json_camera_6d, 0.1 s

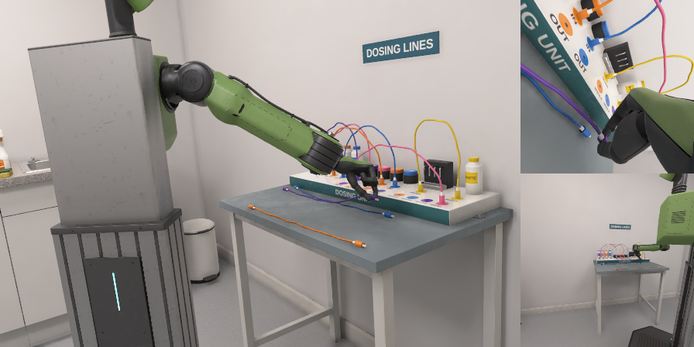R 334 66 1309, 38 84 -38, 92 -29 27, 1, tips 15 35 124, 16 58 126, 6 44 63, -10 42 56. Base. Camera 1220, -9 -98 -19
{"arm": {"position": [0.334, 0.066, 1.309], "rotation": [-0.115, 0.451, 0.885, 0.920, -0.289, 0.266], "gripper": 0.001, "thumb": [0.015, 0.035, 0.124], "index": [0.016, 0.058, 0.126], "middle": [0.006, 0.044, 0.063], "ring": [-0.010, 0.042, 0.056]}, "base": [0.000, 0.000, 0.000]}

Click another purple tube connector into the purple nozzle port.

{"arm": {"position": [0.332, 0.022, 1.331], "rotation": [-0.018, 0.260, 0.965, 0.909, -0.399, 0.124], "gripper": 0.000, "thumb": [0.017, 0.042, 0.122], "index": [0.017, 0.051, 0.123], "middle": [0.006, 0.045, 0.063], "ring": [-0.010, 0.042, 0.056]}, "base": [0.000, 0.000, 0.000]}
